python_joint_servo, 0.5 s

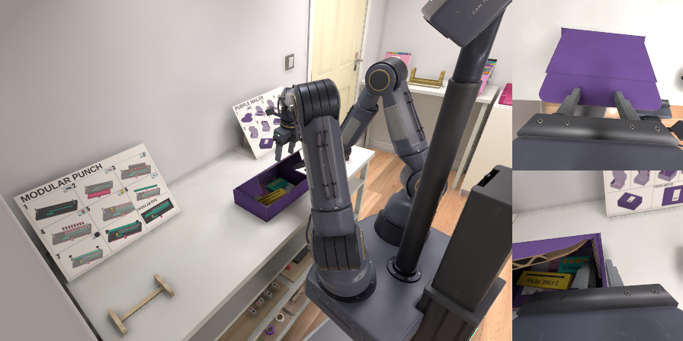R joints -37 38 -34 128 0 -32 2, 527 -135 937, 81 12 -58, 13 -99 -2, 30. L joints -49 35 -18 84 -14 66 46, 475 -6 1062, 17 3 -98, 15 -99 0, 65. Torso joints 510. Base. Camera -223 629 1594, 69 -49 -54, -61 -79 -6
right.servo_j([-0.641, 0.656, -0.592, 2.229, -0.004, -0.560, 0.032])
right.gripper.move(0.030)
left.servo_j([-0.847, 0.609, -0.318, 1.464, -0.251, 1.159, 0.805])
left.gripper.move(0.065)
torso.move(0.510)
base.move(0.000, 0.000, 0.000)

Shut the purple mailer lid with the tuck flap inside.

right.servo_j([-0.599, 0.521, -0.624, 2.372, -0.094, -0.602, 0.000])
left.servo_j([-0.845, 0.610, -0.318, 1.463, -0.249, 1.159, 0.805])
